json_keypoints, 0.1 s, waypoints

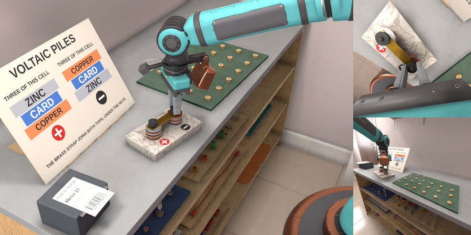R 565 371 78, 0 0 -100, 93 -36 0, 24. Camera -182 1039 775, 60 -54 -59, -67 -75 1
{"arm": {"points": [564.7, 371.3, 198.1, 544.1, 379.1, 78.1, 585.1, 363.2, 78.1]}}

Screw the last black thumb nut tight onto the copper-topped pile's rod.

{"arm": {"points": [564.7, 370.7, 198.6, 556.1, 376.0, 78.6, 573.3, 365.9, 78.6]}}
